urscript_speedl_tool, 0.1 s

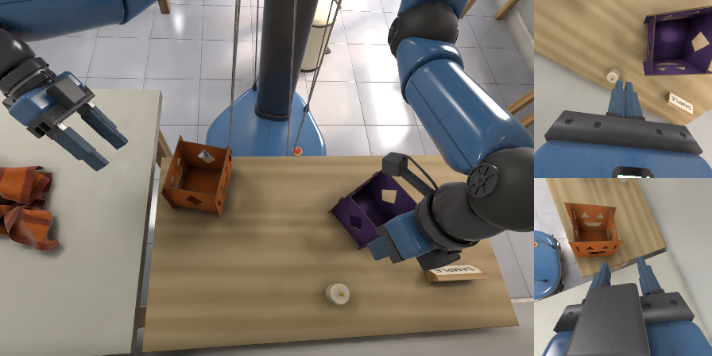R -231 439 224, 59 68 -44, -19 -41 -89, 50. L 216 442 70, -12 99 -8, 93 14 34, 5. Base. Camera 620, 7 92 38, 100 -8 0

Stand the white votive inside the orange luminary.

speedl(in_tool([0.000, 0.000, 0.000, 0.00, 0.00, 0.00]), a=5) # right
rq_move(121) # right
speedl(in_tool([-0.003, -0.001, -0.003, 0.00, 0.00, 0.00]), a=5) # left
rq_move(243) # left
set_base([0.000, 0.000, 0.00])
